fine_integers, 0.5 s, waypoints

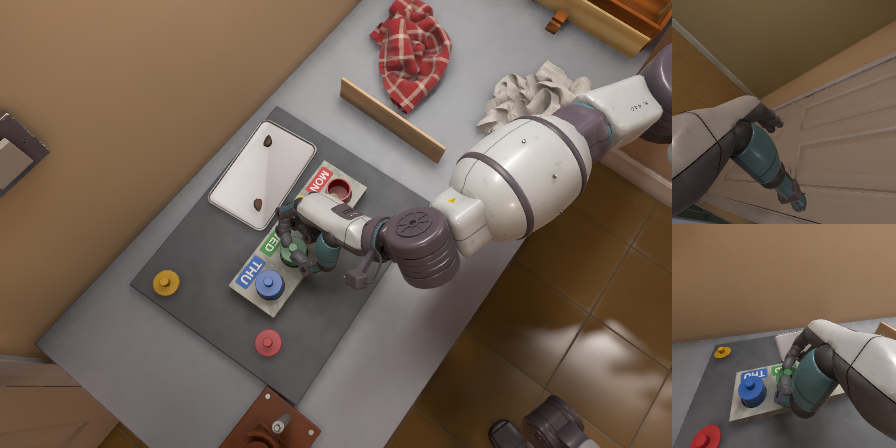R 746 171 67, 12 54 -83, 98 -17 3, 1, tips 25 42 132, 28 71 135, 8 56 78. L 493 656 440, 92 36 -18, 40 -81 43, 119, tips 21 14 152, 30 -130 154, 6 -130 154. Base. Camera 551 271 870, 22 -22 -95, -62 -78 4
74551,17146,6675,-20659,-17550,-6612,137,2488,4209,13232,2775,7138,13549,846,5634,7813,49262,65644,43966,21768,9518,19853,11900,2140,1350,15194,2993,-12957,15361,579,-13007,15449,0,0,0

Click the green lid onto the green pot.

74602,17248,6034,-20659,-17552,-6611,0,2507,4253,13243,2743,7034,13561,849,5637,7803,49318,65647,43904,21776,9518,19847,11900,2137,1349,15195,2993,-12954,15362,579,-13005,15450,9,-7,1
